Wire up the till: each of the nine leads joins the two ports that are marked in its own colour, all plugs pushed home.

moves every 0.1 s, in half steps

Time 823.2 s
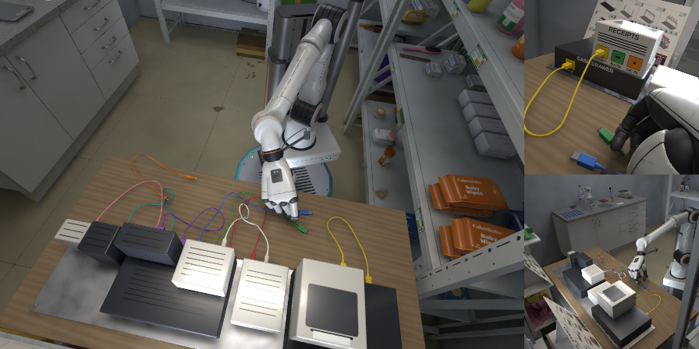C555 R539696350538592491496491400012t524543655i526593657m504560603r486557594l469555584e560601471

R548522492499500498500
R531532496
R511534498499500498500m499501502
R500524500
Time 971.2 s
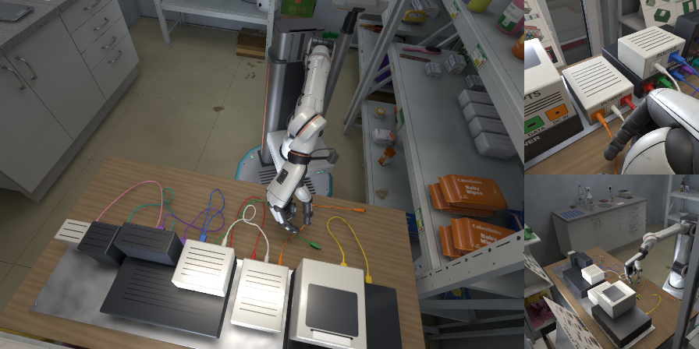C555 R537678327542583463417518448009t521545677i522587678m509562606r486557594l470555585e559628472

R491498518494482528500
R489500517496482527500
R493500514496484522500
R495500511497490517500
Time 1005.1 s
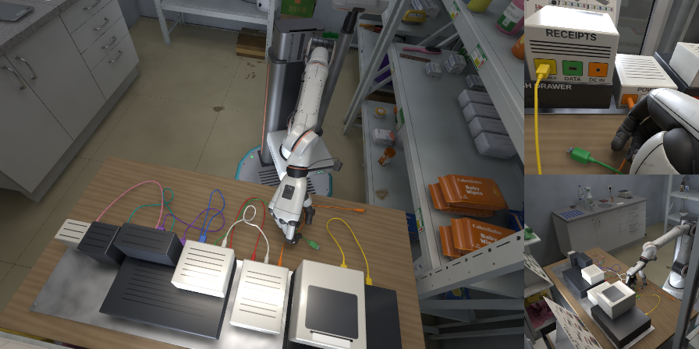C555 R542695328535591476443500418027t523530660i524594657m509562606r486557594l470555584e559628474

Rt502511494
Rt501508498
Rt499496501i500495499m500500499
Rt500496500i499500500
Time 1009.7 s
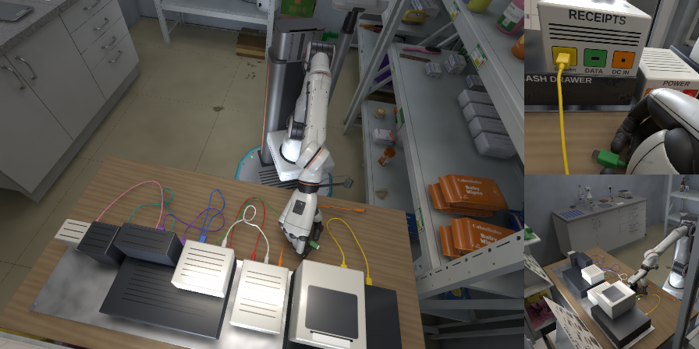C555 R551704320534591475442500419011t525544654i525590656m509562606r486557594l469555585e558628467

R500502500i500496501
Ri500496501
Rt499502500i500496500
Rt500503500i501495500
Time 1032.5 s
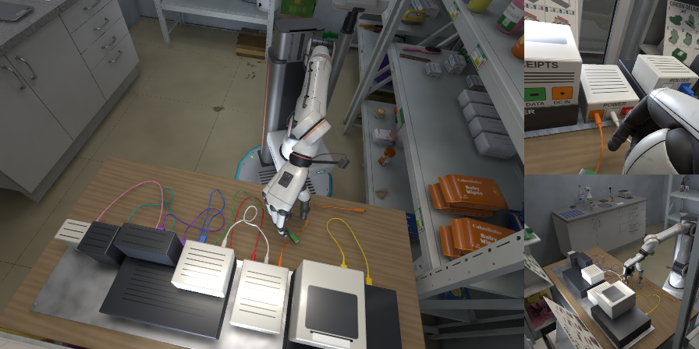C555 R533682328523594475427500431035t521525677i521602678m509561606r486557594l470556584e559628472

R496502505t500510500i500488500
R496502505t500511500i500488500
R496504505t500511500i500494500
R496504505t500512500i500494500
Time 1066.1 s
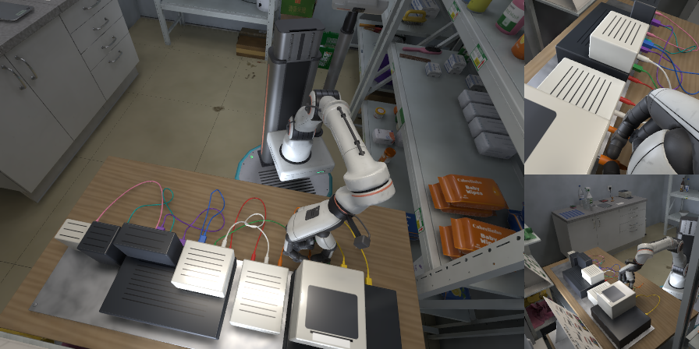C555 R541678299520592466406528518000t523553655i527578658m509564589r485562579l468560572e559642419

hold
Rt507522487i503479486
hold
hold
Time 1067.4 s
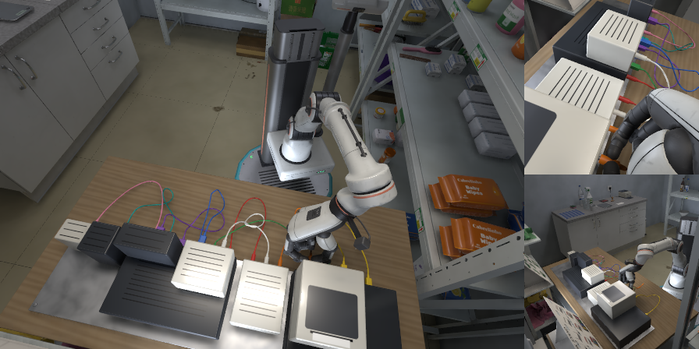C555 R541678299519592465406528521000t523553655i527578657m509564589r485562579l468560572e559643417

Rt504521488
hold
hold
R498500494498500501500
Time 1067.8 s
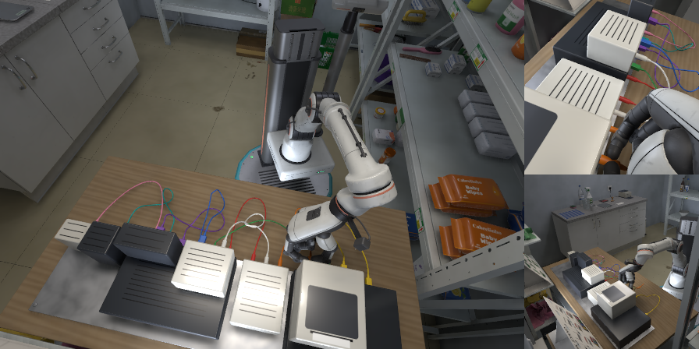C555 R541678299519592465406528521000t523553655i527578657m509564589r485562579l468560572e559643417

R498500497496500501500
R498500497
hold
R498498494
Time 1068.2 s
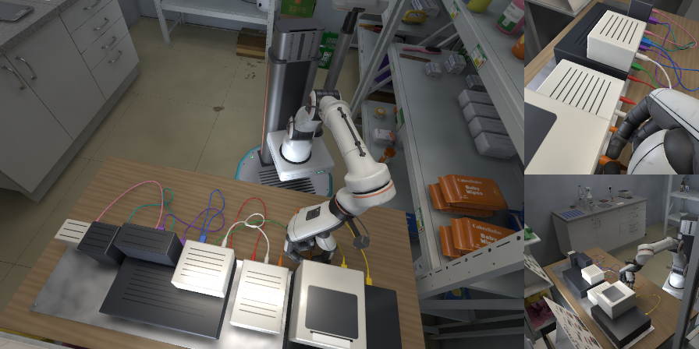C555 R541678298519591463406528520000t523553655i527578657m509564589r485562579l468560572e559642419

hold
R498500494
hold
hold
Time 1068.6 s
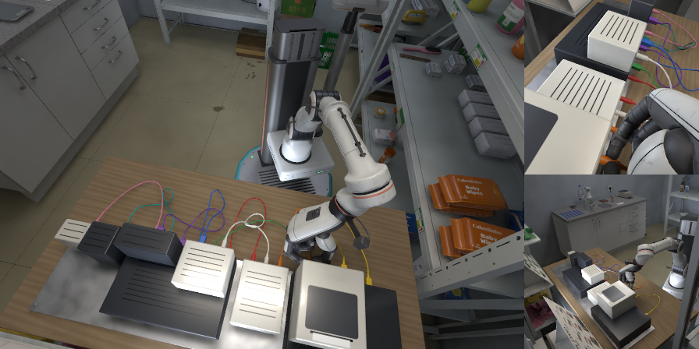C555 R541678298519591463406528520000t523553655i527578657m509564589r485562579l468560572e559643418

R499498496500502500500
hold
R498498494
R497498492
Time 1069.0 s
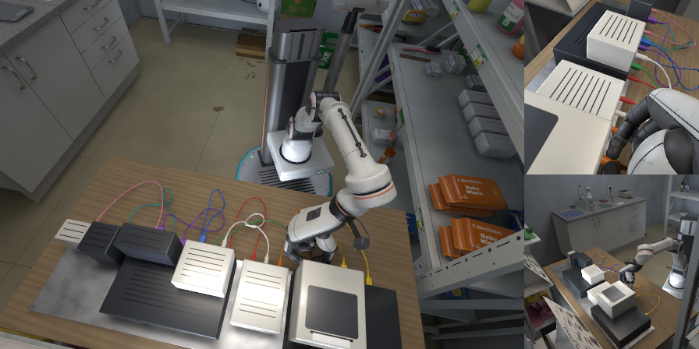C555 R541678298519591463406528521000t523553655i527578657m509564589r485562579l468560572e559643418

R498498494
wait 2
R499498498t503511495i502489494
R500498500t500500501i500499500l500500501
Rt500499500i500501500l500500501
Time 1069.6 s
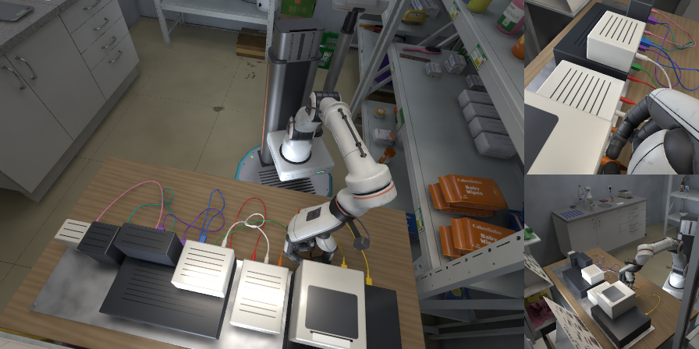C555 R541677298519591463406528521000t522553655i527578658m509564589r485562579l468560572e559643418

Rt500498500i499502500l501500500
Rt500497499i500502499l501500500
Rt500497500i500503500
R499500503t501493500i499510500m500499506r501497504l501497503
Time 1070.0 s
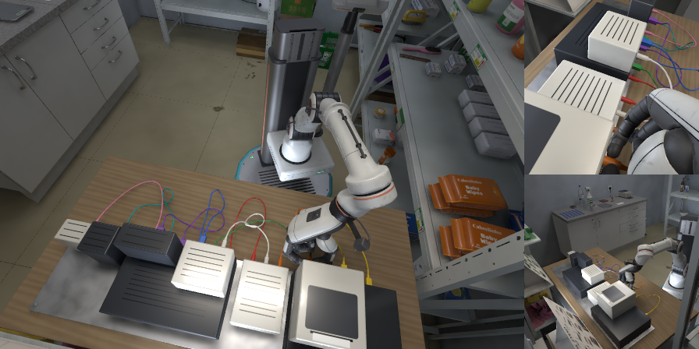C555 R541678297519591463406528521002t522550655i527582657m509564589r485562579l468560572e559643417

Rt501495500i498509499m500499508r500498504l501499503
Rt501497500i498505499m500500508r500497509l501499506
Rt501500500i499500500m500500508r500499506l501499504
Ri500499500m500499507l502496505
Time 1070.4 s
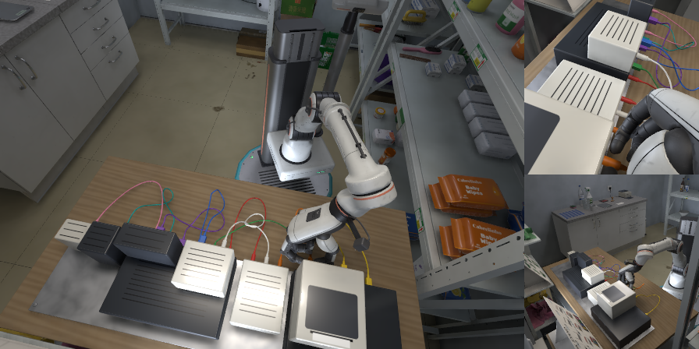C555 R541678297519591463406528521009t524546655i525589657m509563600r486558588l469557578e559643418

Ri500499500m500500503r500500503l501498505
R499494503t501497500i500502500m500500503r500500503l501499505
R496480512t500493500i499506500m500500503r500500503l500501504
R496466522499500503500r500500503
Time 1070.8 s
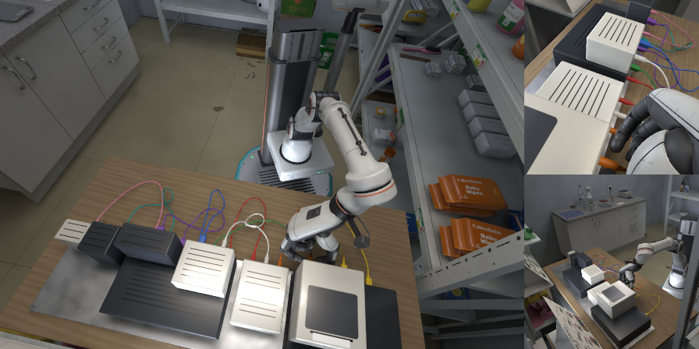C555 R540675299519591463406528521015t524541655i524592657m509562605r486558591l470555584e559643418

R502452535498500508500r500499502
R514446546497500514500r500499502
R524448554496500519500
R535456556494498523500
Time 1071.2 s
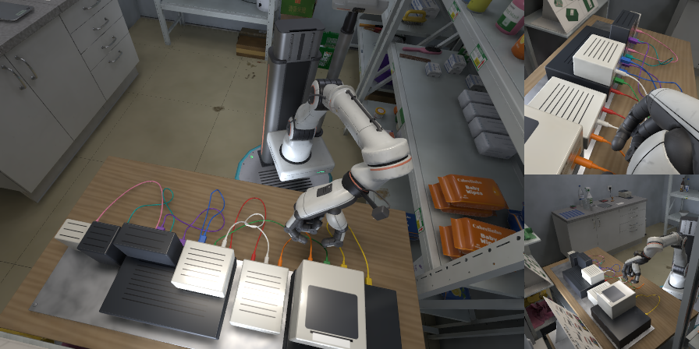C555 R543665309508591460404518520018t524539655i524594657m509562605r486557594l470556585e561638427

R539462555495498525500
R540466553495500525500
R534472544497500521500
R523482530498498516500
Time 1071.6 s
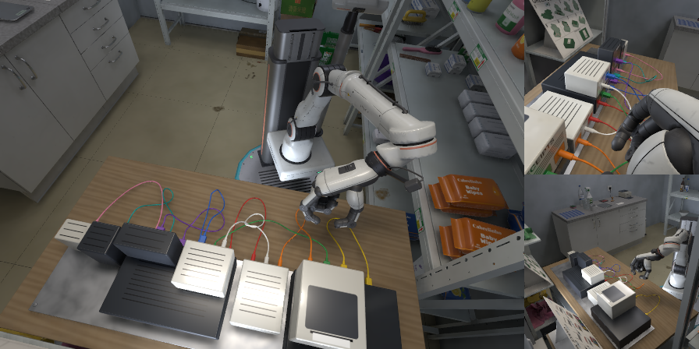C555 R551658318493590456402502519018t524539655i524594657m509562605r486557594l470556585e564633440

R510492515
R502498506
hold
hold
R502490518t500498500i500502499
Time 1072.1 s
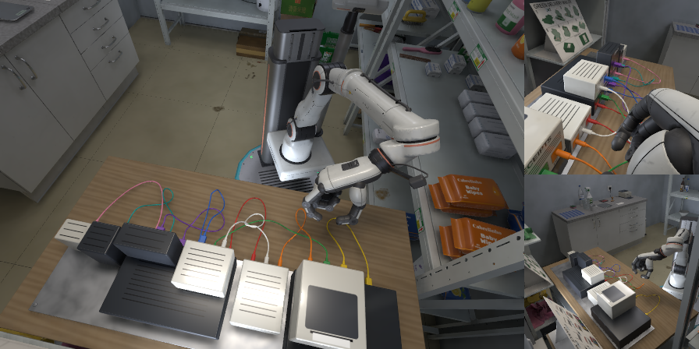C555 R551657319492590457402500518018t524539655i524594657m509562605r486557594l470556585e564632442

R506480537t500497500i500503499
R508470555
R511468563
R511466567
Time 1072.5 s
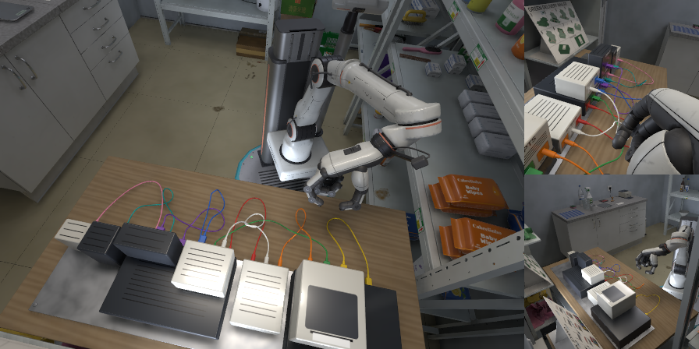C555 R553652329492589456402500518022t524536655i524597656m509562605r486557594l470556585e563630450

R510468565
R508474552
R506482537
R502492518
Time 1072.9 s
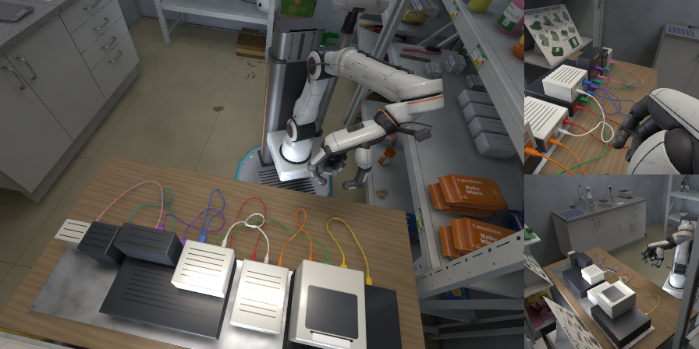C555 R555646341492589456402500518023t524536655i524597656m509562605r486557594l470556585e561629458

hold
R500500500
hold
hold
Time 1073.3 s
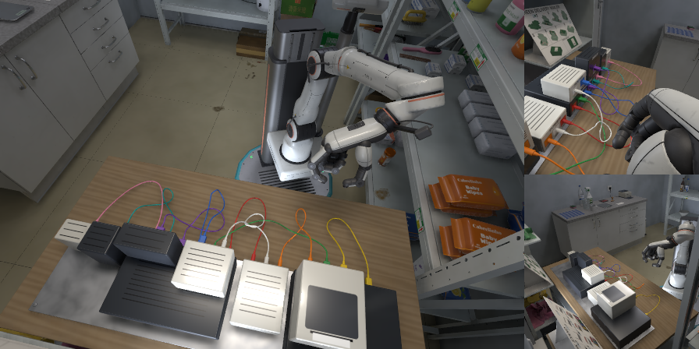C555 R556646341492590457402500518023t524536655i524597656m509562605r486557594l470556585e561629458

hold
hold
hold
hold
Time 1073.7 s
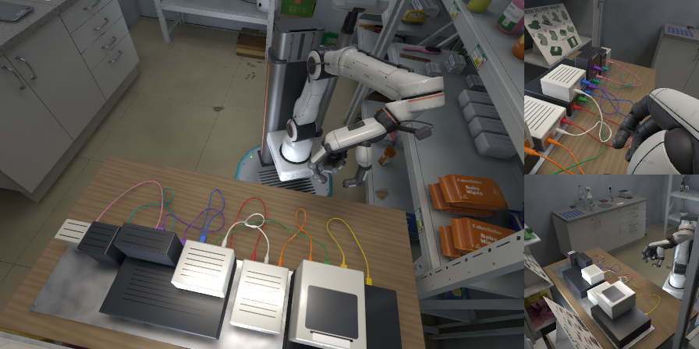C555 R556646341492590457402500518023t524536655i524597656m509562605r486557594l470556585e561629458

hold
hold
hold
hold
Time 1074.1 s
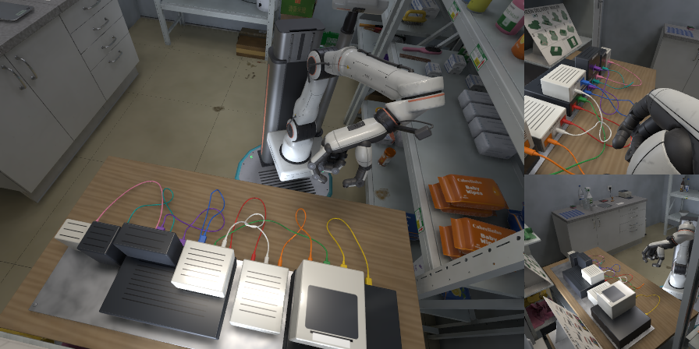C555 R556646341492590457402500518023t524536655i524597656m509562605r486557594l470556585e561629458

done
